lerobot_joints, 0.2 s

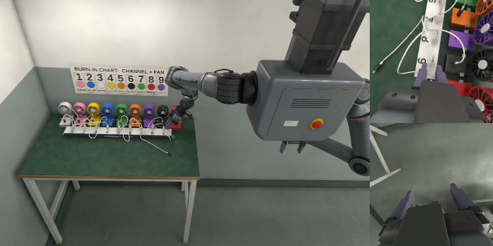R joints -25 26 -33 127 70 -97 -29, 219 -235 126, 0 0 -100, 0 -100 0, 94. L joints 70 37 -117 67 -66 -28 -144, 481 457 83, 3 53 -85, 100 -4 1, 24. Torso joints 596. Base. Camera -772 500 1133, 77 -9 -63, -7 -100 7
{"right_j1.pos": -24.6, "right_j2.pos": 26.4, "right_j3.pos": -32.9, "right_j4.pos": 127.4, "right_j5.pos": 69.8, "right_j6.pos": -96.9, "right_j7.pos": -28.8, "right_grip.pos": 100, "left_j1.pos": 69.7, "left_j2.pos": 36.8, "left_j3.pos": -117.1, "left_j4.pos": 66.7, "left_j5.pos": -65.5, "left_j6.pos": -27.8, "left_j7.pos": -143.8, "left_grip.pos": 25, "t1.pos": 595.7, "forward.pos": 0.0, "left.pos": 0.0, "turn_left.pos": 0.0}

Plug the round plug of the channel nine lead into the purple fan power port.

{"right_j1.pos": -24.6, "right_j2.pos": 26.4, "right_j3.pos": -33.0, "right_j4.pos": 127.4, "right_j5.pos": 69.8, "right_j6.pos": -96.9, "right_j7.pos": -28.7, "right_grip.pos": 100, "left_j1.pos": 72.4, "left_j2.pos": 38.4, "left_j3.pos": -116.1, "left_j4.pos": 71.5, "left_j5.pos": -69.8, "left_j6.pos": -28.5, "left_j7.pos": -141.1, "left_grip.pos": 25, "t1.pos": 595.7, "forward.pos": 0.0, "left.pos": 0.2, "turn_left.pos": 0.0}
